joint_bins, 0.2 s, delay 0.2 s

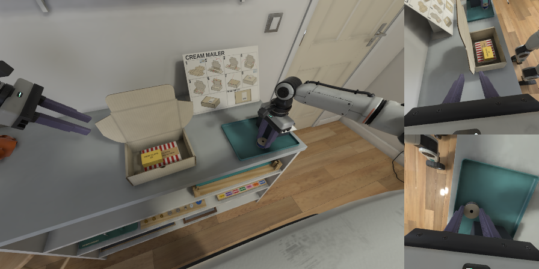R joints 62 65 -72 89 79 -82 -69, 463 -414 31, 0 0 -100, 100 5 0, 45. L joints 73 44 -56 67 100 -87 -69, 593 231 203, 11 -57 -81, -99 -5 -10, 45. Torso joints 376. Base. Head -18 48. Camera 145 -24 543, 64 -21 -74, -31 -95 0

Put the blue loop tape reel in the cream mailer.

140 116 123 138 129 119 150 71 128 128 128 128 128 128 128 90 128 128 128 128 128 128
